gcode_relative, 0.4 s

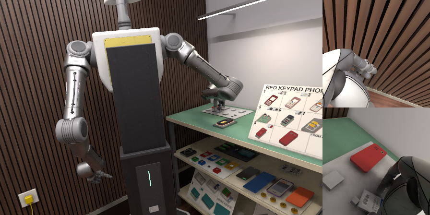R 361 -640 863, 8 5 -100, 57 -82 0, 21, tips 15 25 122, 17 77 124, 7 47 80, -11 43 71. L 168 249 623, 36 -66 -66, -63 -69 36, 104, tips 9 10 133, 25 -112 135, 6 -113 135, -11 -113 131. Base. Camera -1014 68 1319, 95 -18 -25, -22 -97 -11

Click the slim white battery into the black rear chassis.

T1 G91 G1 X0.0 Y0.0 Z0.0 A0.0 B0.0 C0.0 S0.0
T1 M100 (thumb) 0.9 7.4 0.0
T1 M100 (index) 1.1 -7.1 0.0
